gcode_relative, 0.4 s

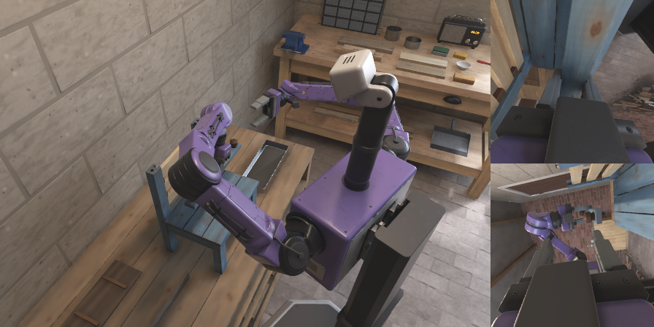R 528 -124 410, -9 100 0, 0 0 -100, 66. L 452 152 348, -10 25 -96, -94 -35 1, 35. Base. Camera -212 657 1196, 51 -51 -69, -70 -71 0

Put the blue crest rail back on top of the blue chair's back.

T2 G91 G1 X49.6 Y18.7 Z73.3 A0.0 B0.0 C0.0 S25.5
